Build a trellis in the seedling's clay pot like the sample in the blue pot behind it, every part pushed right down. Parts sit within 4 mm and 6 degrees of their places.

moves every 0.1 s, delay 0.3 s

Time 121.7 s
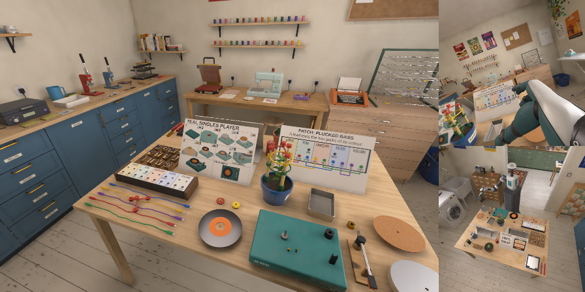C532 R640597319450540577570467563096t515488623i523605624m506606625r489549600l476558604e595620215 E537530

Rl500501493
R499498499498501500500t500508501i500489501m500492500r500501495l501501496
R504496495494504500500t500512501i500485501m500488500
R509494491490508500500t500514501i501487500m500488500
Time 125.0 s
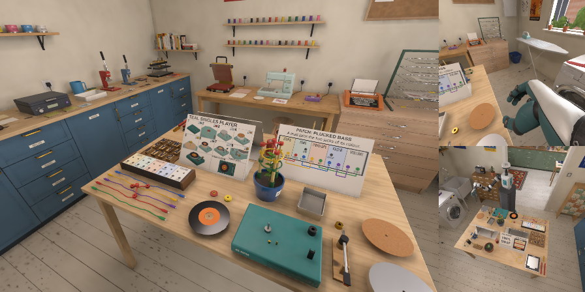C532 R660593304479579558594500535030t515524624i524569625m507569625r490540566l479540559e600609229 E537530

B516438530
B517435531
B517435531
B517433533
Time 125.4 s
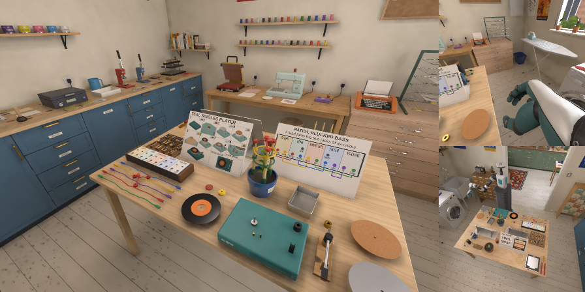C532 R660593304479579558594500535030t515524624i524569625m507569625r490540566l479540559e600609230 E537530

B517433533
B518433532
B518434532
B517434532
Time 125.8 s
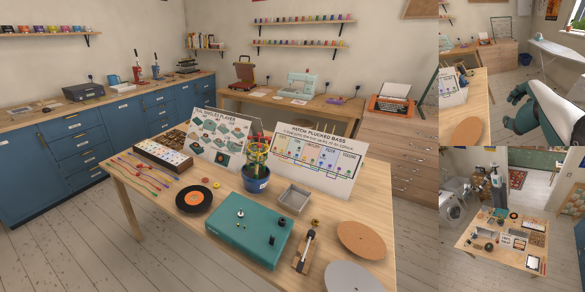C532 R660593304479579558594500535030t515524624i524569625m507569625r490540566l479540559e599609230 E537530

B516437531
B516439530
B515441528
B514444527
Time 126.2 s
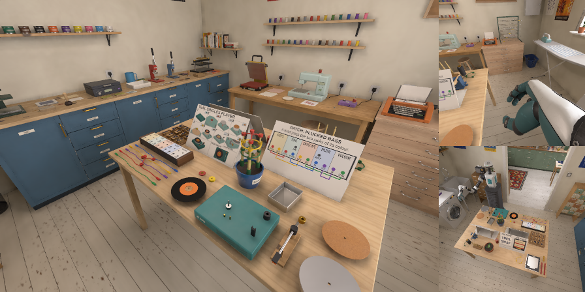C532 R659593304479579558594500535030t515524624i524569625m507569625r490540566l479540559e598609230 E537530

B514447526
B513451524
B511456521
B510460519
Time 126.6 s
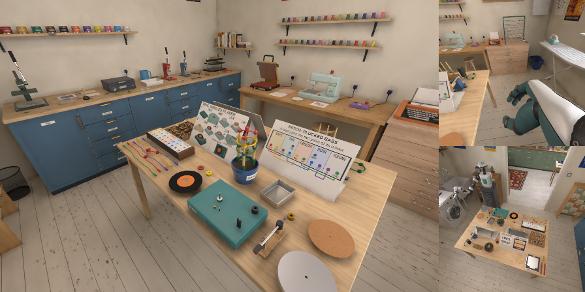C532 R659593304479579558594500535030t515524624i524569625m507569625r490540566l479540559e599609230 E537530

B508465517
B507469515
B506474512
B505480510
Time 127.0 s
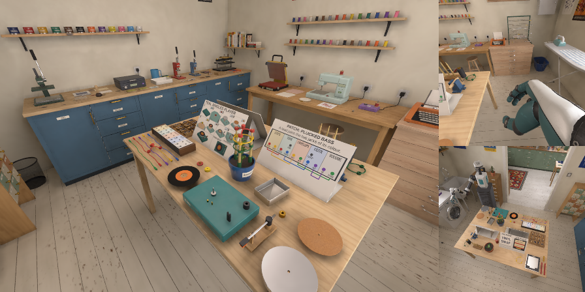C532 R659593304479579558594500535030t515524624i524569625m507569625r490540566l479540559e598609230 E537530

B504486507
B502491504
hold
B501497502
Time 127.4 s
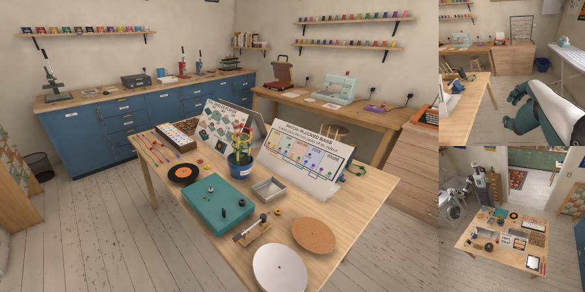C532 R659593304479579558594500535030t515524624i524569625m507569625r490540566l479540559e598609231 E537530

B502494505
B503489510
B505484513
B507479516
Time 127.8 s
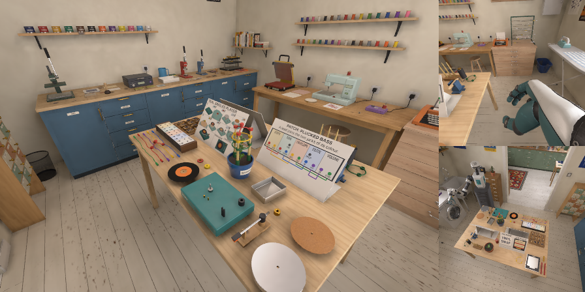C532 R660592304479579558594500535030t515524624i524569625m507569625r490540566l479540559e600609230 E537530

B508475520
B509470524
B511467527
B512463530
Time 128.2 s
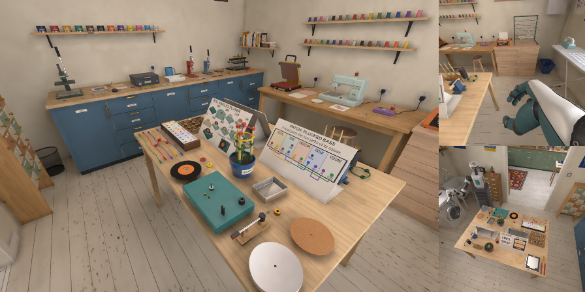C532 R660593304479579558594500534030t515524624i524569625m507569625r490540566l479540559e600609229 E537530

B513460533
B514456535
B516452538
B517449541
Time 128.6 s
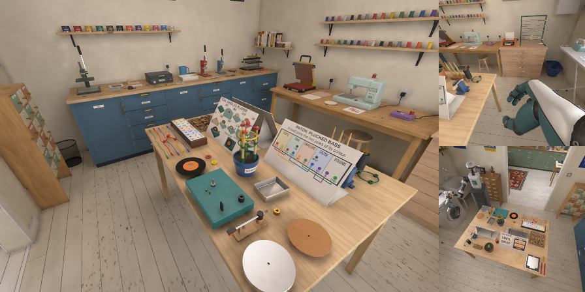C532 R660593304479579558594500535030t515524624i524569625m507569625r490540566l479540559e599609229 E537530

B518445544
B519443546
B521441548
R498498501 B522438551
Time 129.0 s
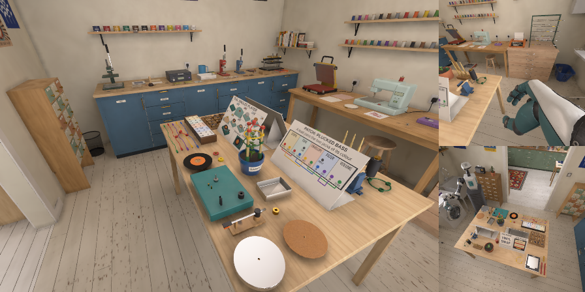C532 R660593304479579558594500535030t515524624i524569625m507569625r490540566l479540559e600609230 E537530

B522436552
B522435553
B524432555
B524431555
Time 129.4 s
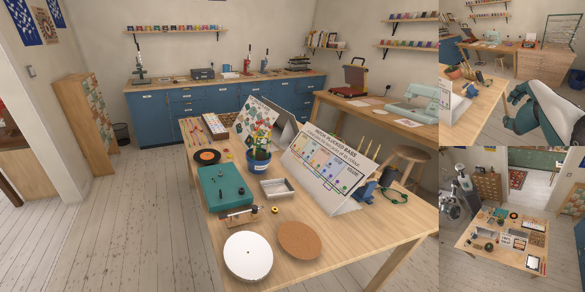C532 R660593304479579558594500535030t515524624i524569625m507569625r490540566l479540559e599609230 E537530

B524431556
B524431556
B525431557
B525430557
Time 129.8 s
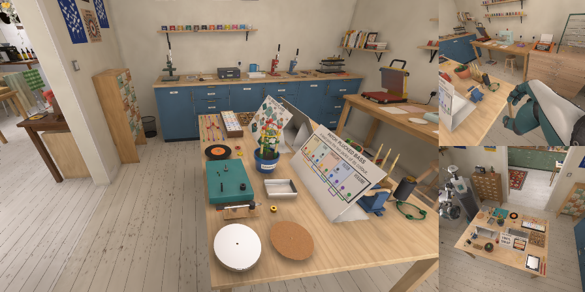C532 R660593304479579558594500535030t515524624i524569625m507569625r490540566l479540559e599609230 E537530

B525429558
B524431556
B524432555
B523433555
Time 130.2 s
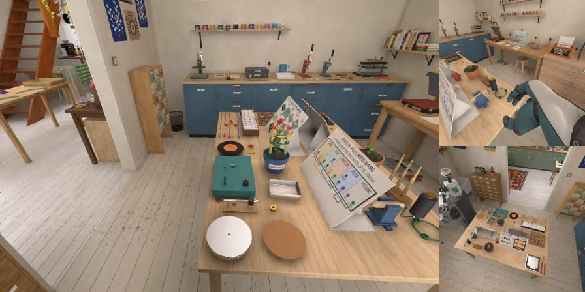C532 R660593304479579558594500535030t515524624i524569625m507569625r490540566l479540559e599609230 E537530

B522434553
B522436552
B522437551
B521440549
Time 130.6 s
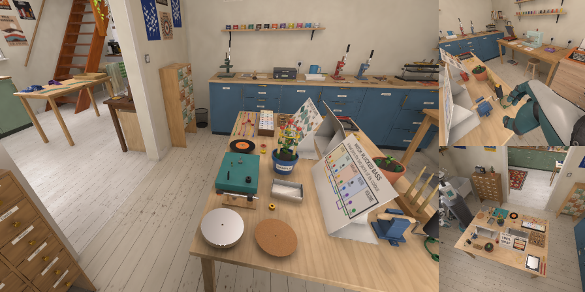C532 R659593304479579558594500535030t515524624i524569625m507569625r490540566l479540559e598609230 E537530

B520441548
B519445545
B517448542
B516450540
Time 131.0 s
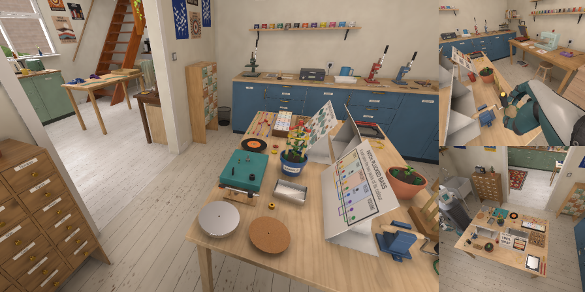C532 R659593304479579558594500535030t515524624i524569625m507569625r490540566l479540559e598609230 E537530

B515454537
B514458534
B513461531
B511465528
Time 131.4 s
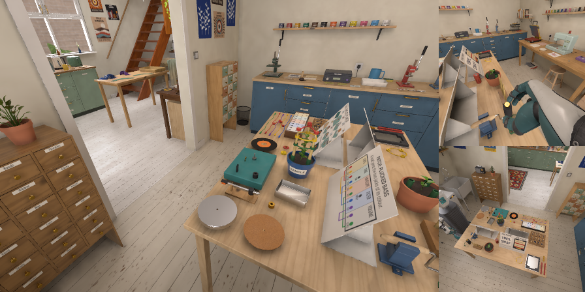C532 R659593304479579558594500535030t515524624i524569625m507569625r490540566l479540559e598609230 E537530

B510469525
B508473522
B507478518
B506482514
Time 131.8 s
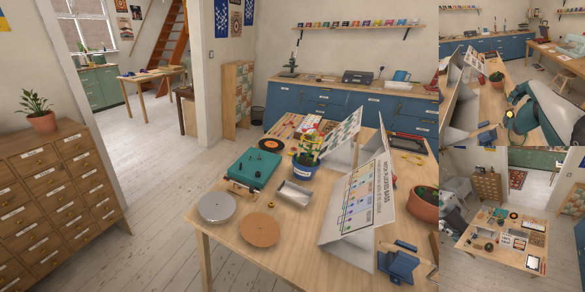C532 R659593304479579558594500535030t515524624i524569625m507569625r490540566l479540559e598609230 E537530

B504487510
B502491507
hold
B500498502
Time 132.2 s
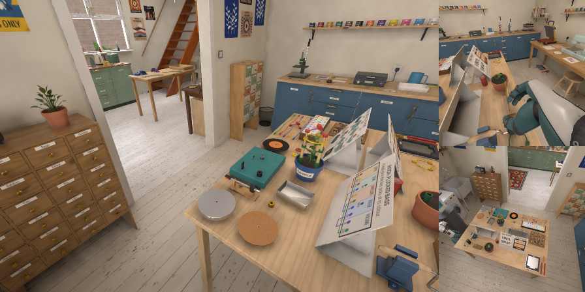C532 R659593304479579558594500535030t515524624i524569625m507569625r490540566l479540559e598609230 E537530

B500498502
B499495504
B498492506
B497490509
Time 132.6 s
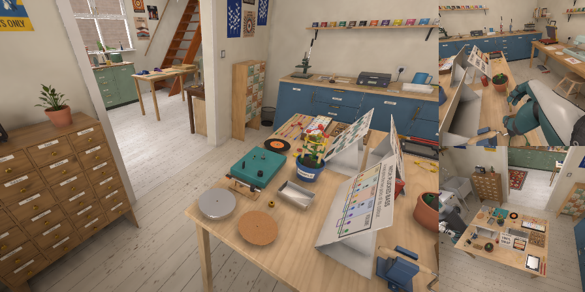C532 R659593304479579558594500535030t515524624i524569625m507569625r490540566l479540559e599609230 E537530

B497488510
B496485512
B495483514
B495480517
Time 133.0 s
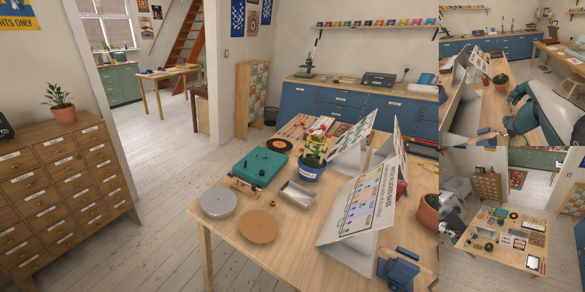C532 R660593304479579558594500535030t515524624i524569625m507569625r490540566l479540559e599609229 E537530

B494478518
B494476520
B493474522
B493472524
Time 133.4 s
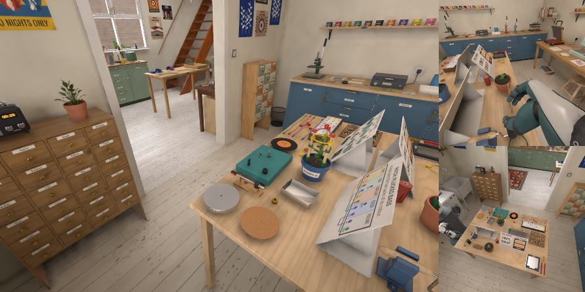C532 R660593304479579558594500535030t515524624i524569625m507569625r490540566l479540559e599609229 E537530

B492470525
B492468527
B491466528
B491464530
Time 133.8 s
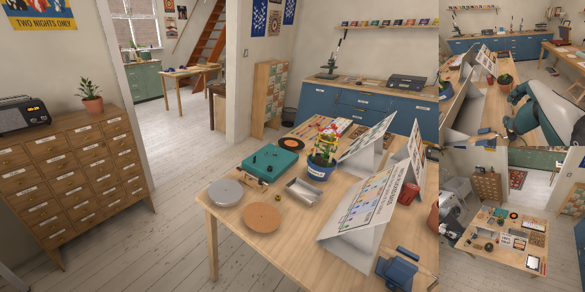C532 R660593304479579558594500535030t515524624i524569625m507569625r490540566l479540559e599609229 E537530

B490463532
B490461533
B490459534
B490458535
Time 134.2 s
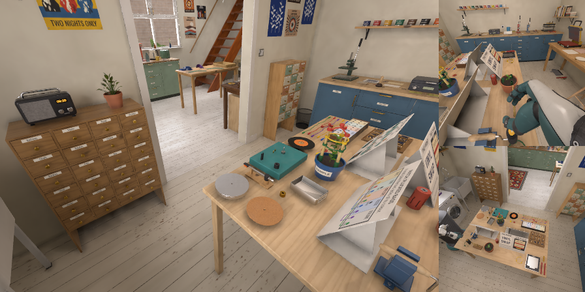C532 R660593304479579558594500535030t515524624i524569625m507569625r490540566l479540559e599609230 E537530

B489456537
B489455538
B488453539
B488452540
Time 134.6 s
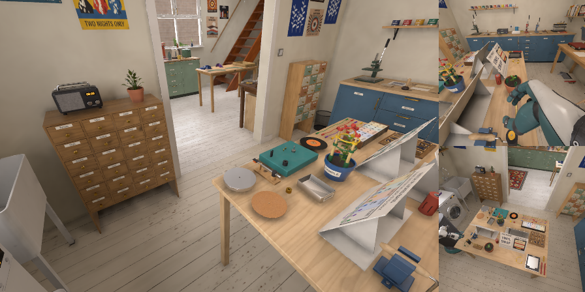C532 R660593304479579558594500535030t515524624i524569625m507569625r490540566l479540559e599609229 E537530

B488452540
B488451541
B488450542
B488450542
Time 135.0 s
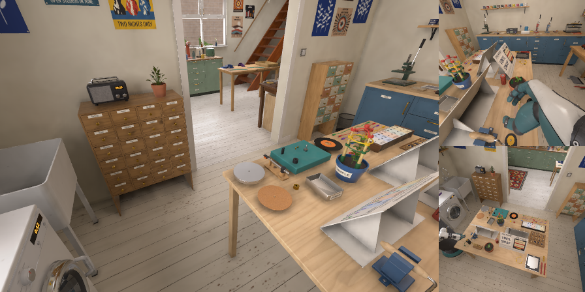C532 R660593304479579558594500535030t515524624i524569625m507569625r490540566l479540559e599609230 E537530

B487448543
B487448543
B487448544
B487447545
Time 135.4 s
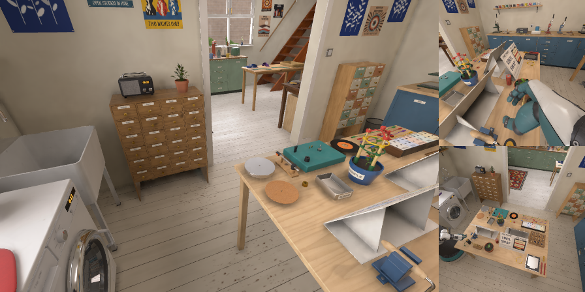C532 R660593304479579558594500535030t515524624i524569625m507569625r490540566l479540559e599609230 E537530

B487447544
B488447544
B488447544
B487447545
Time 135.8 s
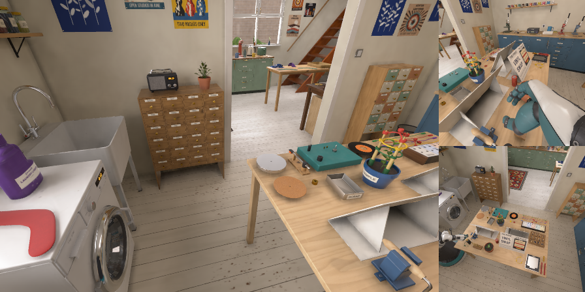C532 R660593304479579558594500535030t515524624i524569625m507569625r490540566l479540559e599609230 E537530

B487448544
B488449542
B488449542
B488450542
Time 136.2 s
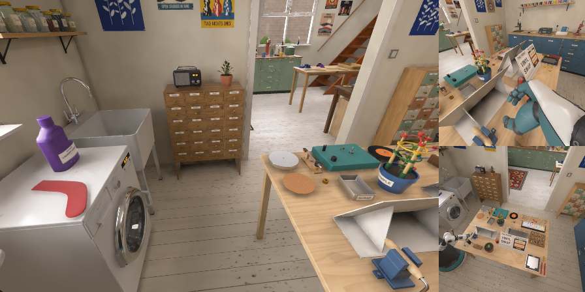C532 R660593304479579558594500535030t515524624i524569625m507569625r490540566l479540559e599609230 E537530

B488450542
B488451541
B488452540
B488454538
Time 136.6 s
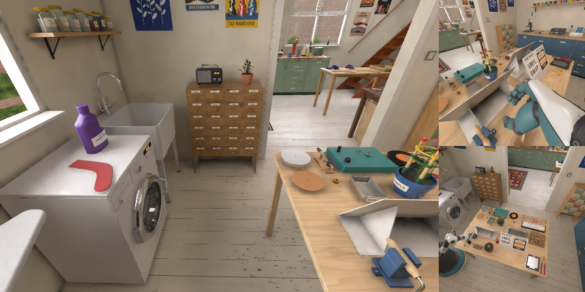C532 R660593304479579558594500535030t515524624i524569625m507569625r490540566l479540559e599609230 E537530

B489455538
B489455538
B489458536
B489458535
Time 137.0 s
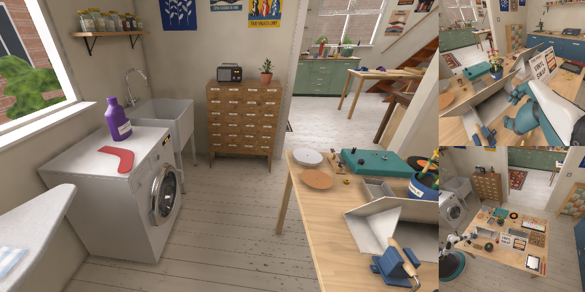C532 R660593304479579558594500535030t515524624i524569625m507569625r490540566l479540559e599609230 E537530

B490461533
B491462532
B491464530
B491465528
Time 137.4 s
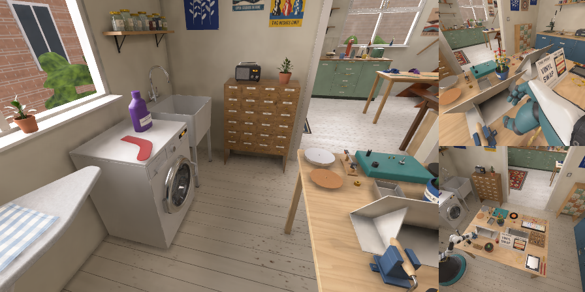C532 R660593304479579558594500535030t515524624i524569625m507569625r490540566l479540559e599609230 E537530

B491467527
B492470526
B493472524
B493473522
